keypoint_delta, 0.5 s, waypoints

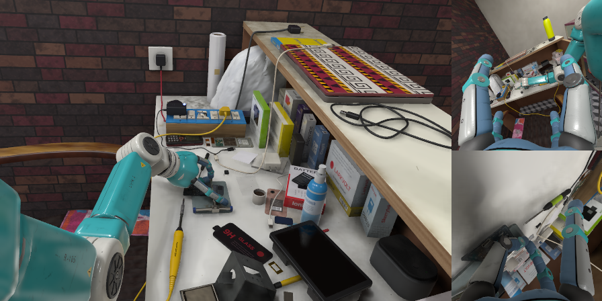R -9 504 723, 64 57 51, 57 -80 19, 0, tips 0 -5 122, 83 0 119, 0 5 122, -89 0 114. L -566 131 392, 97 7 22, 23 -31 -92, 126, tips 0 73 123, 73 0 123, 0 -73 123, -73 0 123. Camera 528, 3 51 86, 100 -7 0

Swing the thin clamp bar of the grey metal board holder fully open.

R503503505497514484497515488t500524479i501500499m500466465r505500504 L501500501500502500500500501
